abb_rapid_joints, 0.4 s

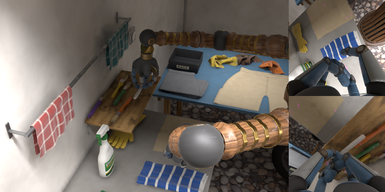R joints 39 71 -74 90 67 -102 44, 776 -224 1161, 8 0 -100, 100 0 8, 13, tips 0 0 171, -27 0 110, 0 32 184, 15 0 140. L joints 56 109 -125 138 67 -25 106, 487 141 1099, 14 -45 -88, -95 -30 0, 38, tips 0 30 175, -27 0 110, 0 -27 179, 12 0 140. Torso joints 505. Base. Camera 279 1205 2206, 27 -76 -59, -95 -32 -1
T_ROB_R: MoveAbsJ [39.5,71.5,-74.0,90.0,67.0,-101.7,44.4], vmax, fine, tool0;
T_ROB_R: g_MoveTo 12.8;
T_ROB_R: Set_thumb [0.0,-0.3,171.4];
T_ROB_R: Set_index [-26.7,0.0,110.2];
T_ROB_R: Set_middle [0.2,32.1,184.3];
T_ROB_R: Set_ring [14.7,-0.3,139.7];
T_ROB_L: MoveAbsJ [56.1,109.4,-125.0,138.3,66.9,-24.7,106.0], vmax, fine, tool0;
T_ROB_L: g_MoveTo 37.7;
T_ROB_L: Set_thumb [0.0,29.8,174.9];
T_ROB_L: Set_index [-26.9,-0.1,110.0];
T_ROB_L: Set_middle [-0.1,-27.5,179.1];
T_ROB_L: Set_ring [12.2,0.2,139.5];
Set_torso [504.7];
Set_base [0.0,0.0,0.0];

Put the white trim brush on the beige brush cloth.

T_ROB_R: MoveAbsJ [42.3,72.9,-77.2,95.4,69.8,-100.6,48.2], vmax, fine, tool0;
T_ROB_R: g_MoveTo 0.0;
T_ROB_R: Set_thumb [0.0,5.0,167.5];
T_ROB_R: Set_index [-25.5,0.0,113.4];
T_ROB_R: Set_middle [0.0,19.3,179.4];
T_ROB_R: Set_ring [20.5,-0.3,129.7];
T_ROB_L: MoveAbsJ [56.1,109.4,-125.1,138.3,66.8,-24.7,106.0], vmax, fine, tool0;
T_ROB_L: g_MoveTo 37.8;
T_ROB_L: Set_thumb [0.0,30.2,175.1];
T_ROB_L: Set_index [-26.2,-0.2,114.3];
T_ROB_L: Set_middle [-0.1,-27.8,179.2];
T_ROB_L: Set_ring [17.8,0.2,128.9];
Set_base [0.1,0.2,0.0];
